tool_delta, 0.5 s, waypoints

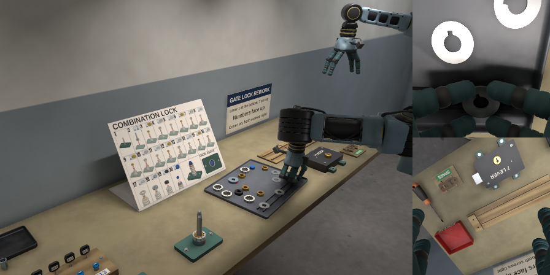R 553 281 1378, 0 100 0, -95 0 -30, 112, tips 19 -66 131, 19 66 131, -19 66 131, -19 -66 131. L 339 656 1125, 0 100 -1, 62 0 78, 9, tips 19 12 108, 19 -13 108, -19 -13 108, -19 12 108. Base. Camera 660, 1 39 92, 100 -2 0

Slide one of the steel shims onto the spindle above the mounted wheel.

R500500500 L511414447500500445491t500497498i500505497m500505497r500495497
